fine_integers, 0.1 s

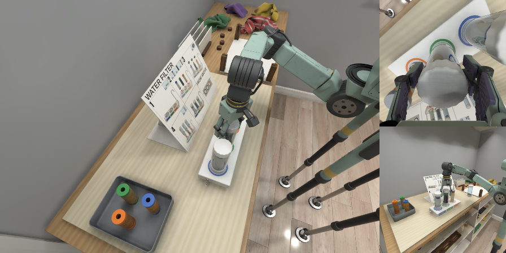R 499 383 157, 0 0 -100, 29 96 0, 69. Base. Camera 361 744 685, 39 -44 -81, -77 -64 -2
49851,38263,15701,4668,31029,28,6902,0,0,0

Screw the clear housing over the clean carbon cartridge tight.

49831,38244,15702,-3531,31202,13,6904,0,6,0
